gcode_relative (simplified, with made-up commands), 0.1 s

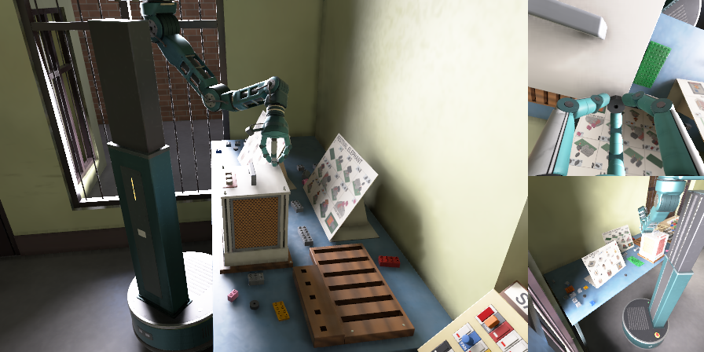R 15 -536 1058, 1 0 -100, 90 43 0, 22, tips 0 -20 152, 17 10 151, -16 10 151. Base. Camera -977 -1103 1565, 76 47 -44, 52 -85 -1

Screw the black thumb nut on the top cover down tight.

G91 G1 X0.0 Y0.0 Z0.0 A0.4 B-0.1 C-10.1 S7.2
